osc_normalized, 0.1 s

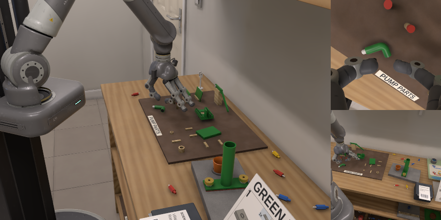R 354 403 59, -1 0 -100, 97 -26 -1, 24, tips 0 -25 158, 30 122 160, 0 22 160, -30 125 157. Camera 818 -793 675, -31 83 -46, 94 35 0

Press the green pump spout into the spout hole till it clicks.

[-0.013, 0.009, 0.009, -0.007, 0.016, -0.218, 0.69, 0.000, 0.000, 0.000, 0.000, 0.000, 0.000, 0.000, 0.000, 0.000, 0.000, 0.000, 0.000]
